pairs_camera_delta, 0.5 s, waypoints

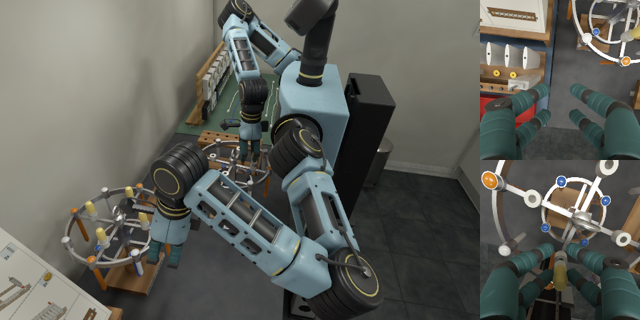R 27 -15 936, -4 79 61, -10 -61 79, 13, tips 19 -15 131, 19 15 131, -19 15 131, -19 -15 131. L -143 180 577, -24 75 62, 7 -62 78, 23, tips 18 19 131, 19 -19 131, -19 -19 131, -19 20 131. Base. Camera 854, 4 -79 -61

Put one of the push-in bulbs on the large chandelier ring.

R: position x=+0 y=+6 z=+5 rotation rx=-0.2 ry=+0.0 rz=-0.1 grip=+1 thumb thumb_x=+0 thumb_y=+0 thumb_z=+0 index index_x=+0 index_y=+0 index_z=+0 middle middle_x=+0 middle_y=-7 middle_z=-2 ring ring_x=+0 ring_y=+7 ring_z=-3 | L: position x=+0 y=+0 z=+0 grip=+1 thumb thumb_x=+0 thumb_y=+0 thumb_z=+0 index index_x=+0 index_y=+0 index_z=+0 middle middle_x=+0 middle_y=+0 middle_z=+0 ring ring_x=+0 ring_y=+0 ring_z=+0 | base forward=+0 left=+0 turn_left=+0.0
